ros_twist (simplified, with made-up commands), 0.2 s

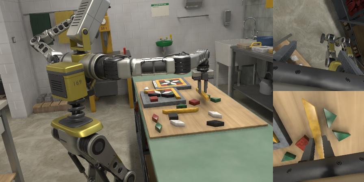R 514 -435 936, 0 0 -100, 67 -74 0, 21. L 281 339 1179, 0 0 -100, 0 -100 0, 110. Base. Camera -665 -974 1368, 71 63 -31, 64 -76 -8

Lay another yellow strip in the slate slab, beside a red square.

right_twist: {linear: {x: -0.039, y: 0.046, z: 0.032}, angular: {x: 0.00, y: -0.01, z: 0.60}}
right_gripper: {position: 0.012}
left_twist: {linear: {x: 0.000, y: 0.000, z: 0.000}, angular: {x: 0.00, y: 0.00, z: 0.00}}
left_gripper: {position: 0.110}
cmd_vel: {linear: {x: 0.000, y: 0.000}, angular: {z: 0.00}}
